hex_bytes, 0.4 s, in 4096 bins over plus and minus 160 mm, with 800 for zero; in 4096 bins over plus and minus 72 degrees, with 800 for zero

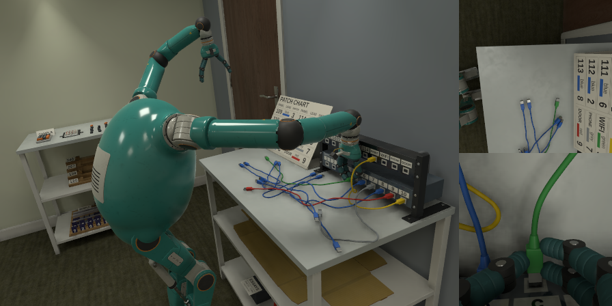R 394 557 1096, 5 99 9, -42 -7 91, 7, tips 0 -13 144, 12 12 146, -12 11 146. L -90 179 1603, 11 98 14, 94 -15 30, 126, tips 0 75 145, 12 -74 147, -12 -74 147. Base. Camera 1413, -4 35 94, 99 11 0

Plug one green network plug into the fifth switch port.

7227F68088037FE800FFF8007F3807800800800800800800800800800800800800000800800800800800800800800800800800800
